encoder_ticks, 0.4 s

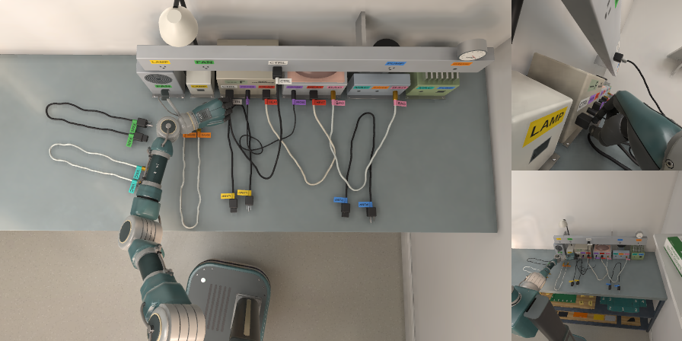R joints 38 24 97 62 -119 -50 105, 94 -783 893, -41 -53 -74, -75 -27 60, 0, tips 15 38 124, 16 56 125, 7 44 67, -10 40 59, -21 40 54. Torso joints 760. Base. Camera -61 -411 2125, 2 -13 -99, -98 -18 0
2481,2324,3147,2757,695,1475,3240,0,15,38,124,16,56,125,7,44,67,-10,40,59,-21,40,54,760,0,0,2048

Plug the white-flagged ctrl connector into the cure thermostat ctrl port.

2472,2348,3137,2706,693,1465,3263,0,19,66,110,22,28,110,7,44,64,-10,41,56,-21,41,51,760,0,0,2048
